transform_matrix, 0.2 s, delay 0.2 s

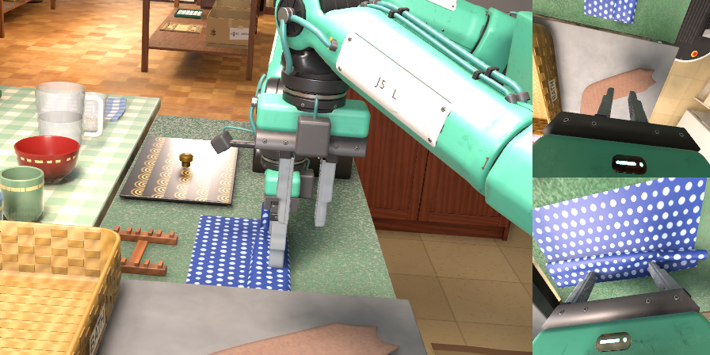R 506 61 745, 0 0 -100, 0 -100 0, 100. L 493 338 913, 0 -1 -100, -100 0 0, 28. Base. Camera 550 1092 1229, -2 -94 -35, -100 -1 8
right matrix: 1.000 -0.001 -0.004 0.506 -0.001 -1.000 0.002 0.061 -0.004 -0.002 -1.000 0.745; gripper: 0.100
left matrix: 0.001 -1.000 0.002 0.493 -1.000 -0.001 -0.006 0.338 0.006 -0.002 -1.000 0.913; gripper: 0.028
base: 0.000 0.000 0.000

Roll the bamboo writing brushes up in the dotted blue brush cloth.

right matrix: 1.000 -0.001 -0.005 0.544 -0.001 -1.000 0.007 0.060 -0.005 -0.007 -1.000 0.745
left matrix: 0.001 -1.000 0.001 0.494 -1.000 -0.001 -0.006 0.338 0.006 -0.001 -1.000 0.912
